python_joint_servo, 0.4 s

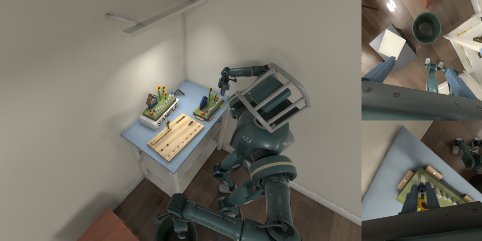R joints 73 144 -94 113 -82 72 -42, 50 -597 106, 1 0 -100, -16 99 0, 18. L joints -38 129 37 96 119 -81 28, 459 341 239, 0 0 -100, 0 -100 0, 110. Torso joints 410. Base. Camera 427 508 1060, 0 -66 -75, -100 7 -6
right.servo_j([1.277, 2.520, -1.638, 1.975, -1.432, 1.257, -0.732])
right.gripper.move(0.018)
left.servo_j([-0.656, 2.251, 0.647, 1.671, 2.083, -1.405, 0.481])
left.gripper.move(0.110)
torso.move(0.410)
base.move(0.000, 0.000, 0.000)

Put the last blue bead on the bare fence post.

right.servo_j([1.283, 2.509, -1.669, 1.970, -1.446, 1.234, -0.729])
right.gripper.move(0.000)
